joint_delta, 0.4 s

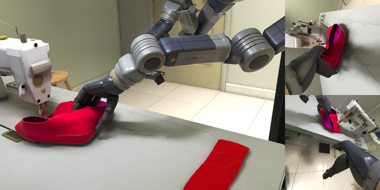R joints 79 45 -72 133 40 -98 27, 390 -258 878, 0 0 -100, 100 0 0, 96, tips 15 -12 123, 21 106 124, 4 106 125, -13 107 122, -28 104 102. L joints -31 65 36 34 -4 -53 -85, 718 -75 809, 51 11 -85, -23 97 -1, 31, tips 15 -23 124, 21 -69 125, 4 -69 125, -12 -68 122, -28 -75 110. Torso joints 483. Camera 917 536 1151, -46 -80 -39, -86 52 -5

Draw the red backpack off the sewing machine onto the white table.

L500501500499499500501489t500494500i500506500m500507500r500508500l500505500
